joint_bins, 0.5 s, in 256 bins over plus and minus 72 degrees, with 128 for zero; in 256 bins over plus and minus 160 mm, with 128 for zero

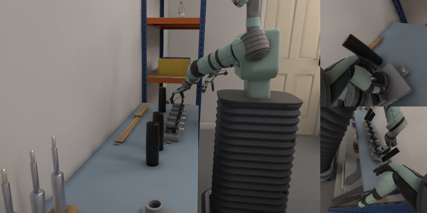R joints -49 59 28 126 111 -61 -37, 210 -416 114, 0 1 -100, 71 71 0, 81, tips 13 -8 104, 18 87 105, 3 87 105. L joints 77 -15 -85 57 63 -100 134, 411 -203 64, 0 0 -100, -99 -12 0, 42, tips 13 -10 105, 18 -63 105, 3 -66 106. Torso joints 274. Base. Camera 285 1375 451, 14 -96 -25, -99 -15 1

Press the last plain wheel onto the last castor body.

139 134 114 139 99 139 164 255 128 128 128 128 128 128 128 128 128 153 138 127 147 158 118 141 224 128 134 128 128 120 128 129 120 128 128 128 128 128
